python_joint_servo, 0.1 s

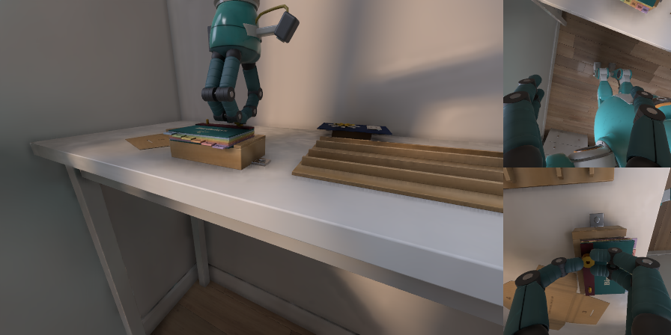R joints 134 24 -92 77 111 -80 -87, 481 105 53, 0 0 -100, -97 26 0, 8, tips 0 -13 128, 12 12 130, -12 11 130. L joints 144 103 -70 141 -43 101 -15, 261 252 204, 0 0 -100, 0 -100 0, 126, tips 0 75 145, 12 -74 147, -12 -74 147. Torso joints 381. Base. Camera 186 20 94, 91 20 -35, 22 -98 0
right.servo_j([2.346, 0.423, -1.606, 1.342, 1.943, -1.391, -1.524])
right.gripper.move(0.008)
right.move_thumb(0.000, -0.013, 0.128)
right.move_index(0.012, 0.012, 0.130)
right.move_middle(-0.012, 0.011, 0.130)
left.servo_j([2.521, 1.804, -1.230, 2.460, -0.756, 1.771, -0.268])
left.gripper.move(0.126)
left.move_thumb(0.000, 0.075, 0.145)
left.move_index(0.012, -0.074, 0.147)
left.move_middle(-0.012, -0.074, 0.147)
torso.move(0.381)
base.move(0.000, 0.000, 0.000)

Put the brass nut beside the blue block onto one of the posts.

right.servo_j([2.398, 0.422, -1.672, 1.341, 2.009, -1.349, -1.024])
right.gripper.move(0.000)
right.move_thumb(0.000, -0.007, 0.125)
right.move_index(0.012, 0.004, 0.126)
right.move_middle(-0.012, 0.005, 0.127)
left.servo_j([2.532, 1.803, -1.222, 2.452, -0.747, 1.782, -0.266])
torso.move(0.378)
